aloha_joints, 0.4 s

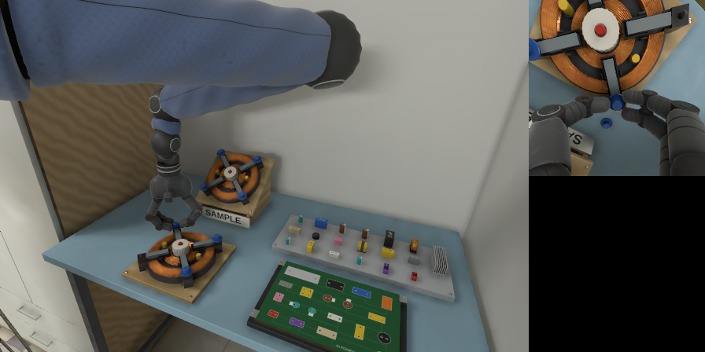R joints 88 26 -113 118 -71 -13 51, 571 -82 56, -1 1 -100, -64 77 1, 16, tips 0 -21 159, 15 17 160, -15 18 160. Torso joints 844. Base. Camera 87 -697 583, 76 48 -44, 54 -84 1
[1.535, 0.449, -1.975, 2.067, -1.231, -0.224, 0.893, 0.11, 0.000, -0.021, 0.159, 0.015, 0.017, 0.160, -0.015, 0.018, 0.160, 0.844, 0.000, 0.000, 0.000]

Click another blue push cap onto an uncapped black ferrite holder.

[1.517, 0.447, -1.981, 2.052, -1.223, -0.237, 0.880, 0.00, 0.000, -0.018, 0.158, 0.015, 0.014, 0.159, -0.015, 0.013, 0.158, 0.844, 0.000, 0.000, 0.000]
